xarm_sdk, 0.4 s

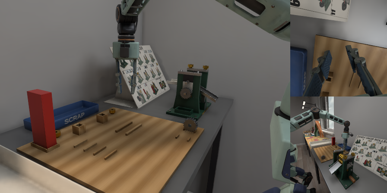R 610 -122 110, -1 0 -100, -90 -44 1, 39. Base. Camera 150 548 312, 47 -84 -28, -87 -49 3
arm.set_servo_cartesian([610.1, -121.8, 110.5, 179.7, 0.2, -63.8])
arm.set_gripper_position(243)
base.move(0.0, 0.0, 0.0)

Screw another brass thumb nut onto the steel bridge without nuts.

arm.set_servo_cartesian([641.2, -72.1, 75.7, 180.3, 0.0, -41.3])
base.move(-0.2, -0.1, 0.0)
